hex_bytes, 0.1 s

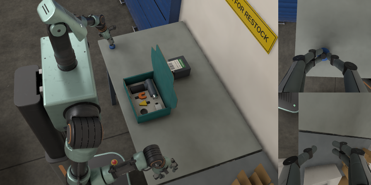R 132 1319 468, 32 95 5, 79 -30 53, 40, tips 0 -29 145, 12 28 147, -12 28 147. L -189 1430 1415, 29 95 10, 31 0 -95, 9, tips 0 12 146, 12 -12 147, -12 -14 147. Base. Camera 1475, 0 82 57, 100 0 0

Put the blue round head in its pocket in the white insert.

800800800800800800B00800800800800800800800800800800800800800800800FFF8007C27DC8008357E880082C7E9800800800
